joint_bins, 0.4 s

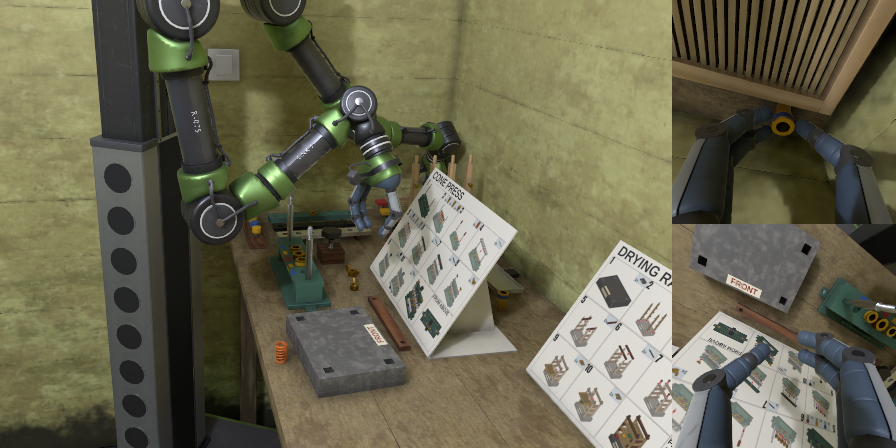R joints -39 2 127 -36 -108 -133, 399 -31 227, -5 0 -100, -90 43 4, 29, tips 0 -24 146, 12 23 146, -12 22 146. L joints 48 33 50 -41 -71 -85, 444 727 45, 13 11 -99, -64 77 0, 25, tips 0 21 145, 12 -21 146, -12 -20 146. Torso joints 700. Base. Camera 635 -1247 700, -23 90 -36, 96 27 5

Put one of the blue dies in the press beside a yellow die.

128 128 128 128 128 128 60 128 128 128 128 128 128 128 128 128 128 128 128 128 128 128 28 128 127 128 128 131 128 128 131 128 128 128 128 128
